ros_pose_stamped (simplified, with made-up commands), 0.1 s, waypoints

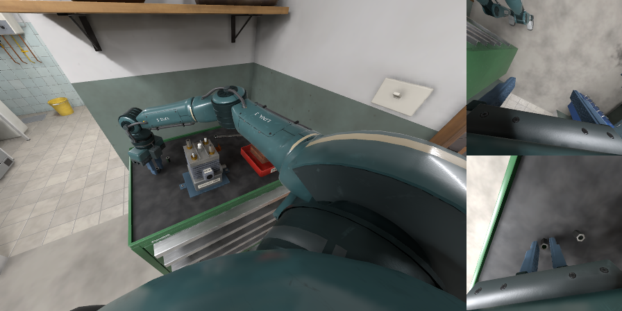R 588 -152 22, 0 0 -100, 38 -92 0, 22. L 351 416 275, 0 0 -100, 0 100 0, 110. Base. Head -46 42. Camera 88 -60 461, 52 -53 -67, -72 -70 0
right_pose: {position: {x: 0.5880, y: -0.1522, z: 0.0218}, orientation: {x: 0.981, y: 0.196, z: 0.001, w: 0.002}}
right_gripper: {position: 0.0221}
left_pose: {position: {x: 0.3512, y: 0.4156, z: 0.2746}, orientation: {x: 0.000, y: -1.000, z: 0.000, w: 0.000}}
left_gripper: {position: 0.1100}
base: {forward: 0.0000, left: 0.0000, turn_left: 0.000}
head: {pan: -0.800, tilt: 0.730}

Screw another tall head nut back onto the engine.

right_pose: {position: {x: 0.5879, y: -0.1525, z: 0.0227}, orientation: {x: 0.981, y: 0.196, z: 0.001, w: 0.002}}
right_gripper: {position: 0.0001}
base: {forward: -0.0006, left: -0.0002, turn_left: 0.000}
head: {pan: -0.798, tilt: 0.730}
